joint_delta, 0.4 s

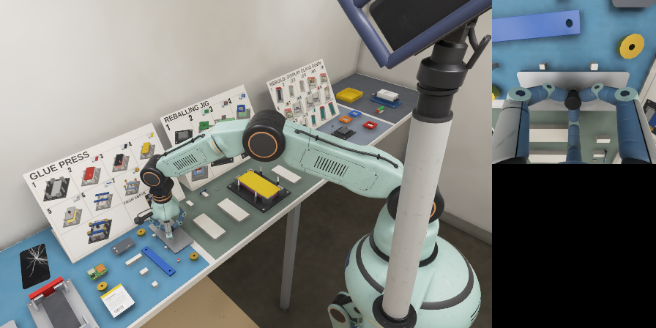R joints -26 60 56 -4 58 65, 577 295 15, 0 0 -100, 80 -60 0, 18, tips 0 -19 132, 15 8 132, -14 8 132. Torso joints 280. Base. Camera -95 710 839, 51 -62 -59, -78 -63 -1

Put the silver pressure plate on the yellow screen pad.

R502444521502534495485t500507497i490495494m510494494 B500500500
